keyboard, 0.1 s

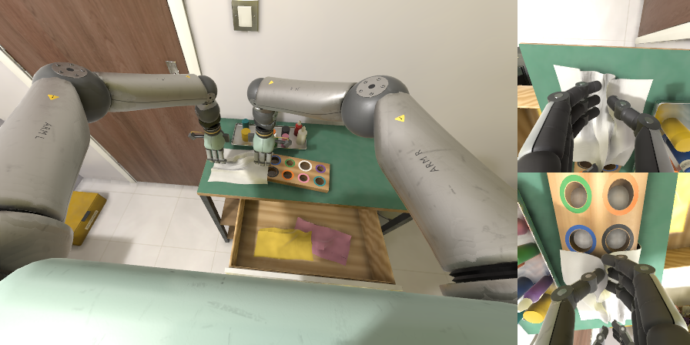R 21 619 478, 1 100 -1, -16 -1 -99, 1, tips 0 -7 143, 23 6 146, 0 12 147, -23 6 145. L -161 637 504, 1 100 -2, 13 1 99, 9, tips 0 14 145, 23 -12 147, 0 -13 146, -23 -12 147. Base. Head 5 56. Camera 1491, 0 83 56, 100 0 0

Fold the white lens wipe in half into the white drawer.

R> f1 x1 L> f3 z5
